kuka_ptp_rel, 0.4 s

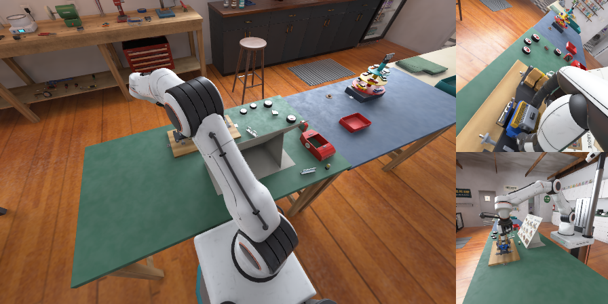R joints -17 40 74 -65 97 88, 700 53 113, -1 0 -100, -1 -100 0, 37, tips 21 27 176, 21 106 178, 9 64 90, -14 60 80, -31 59 73. Torso joints 524. Base. Camera 11 128 733, 56 -24 -79, -39 -92 0

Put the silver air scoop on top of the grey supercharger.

PTP_REL {A1 0.15, A2 -1.36, A3 -0.78, A4 -0.81, A5 2.20, A6 -2.32}
GRIP(41.0)
SET_index({index_x 0.0, index_y 1.0, index_z 0.0})
SET_middle({middle_x 0.0, middle_y -1.5, middle_z 11.0})
SET_ring({ring_x 0.1, ring_y -2.4, ring_z 7.6})
SET_little({little_x 0.4, little_y -1.3, little_z 4.8})
